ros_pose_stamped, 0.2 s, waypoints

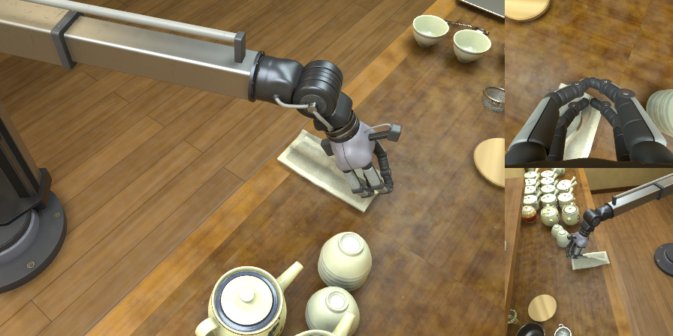R 507 1144 54, 20 52 -83, 94 -35 0, 0, tips 18 -3 147, 18 6 148, -18 9 148, -18 -7 148. Camera 1017 854 791, -61 6 -79, 9 100 1
pose: {position: {x: 0.5074, y: 1.1442, z: 0.0542}, orientation: {x: -0.786, y: -0.544, z: -0.242, w: 0.166}}
gripper: {position: 0.0000}
thumb: {thumb_x: 0.0184, thumb_y: -0.0027, thumb_z: 0.1469}
index: {index_x: 0.0184, index_y: 0.0063, index_z: 0.1481}
middle: {middle_x: -0.0184, middle_y: 0.0087, middle_z: 0.1480}
ring: {ring_x: -0.0184, ring_y: -0.0074, ring_z: 0.1484}

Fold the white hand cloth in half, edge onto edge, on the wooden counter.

pose: {position: {x: 0.5120, y: 1.1416, z: 0.0500}, orientation: {x: -0.789, y: -0.546, z: -0.231, w: 0.160}}
thumb: {thumb_x: 0.0184, thumb_y: 0.0257, thumb_z: 0.1280}
index: {index_x: 0.0184, index_y: -0.0355, index_z: 0.1173}
middle: {middle_x: -0.0184, middle_y: -0.0332, middle_z: 0.1182}
ring: {ring_x: -0.0184, ring_y: 0.0358, ring_z: 0.1166}
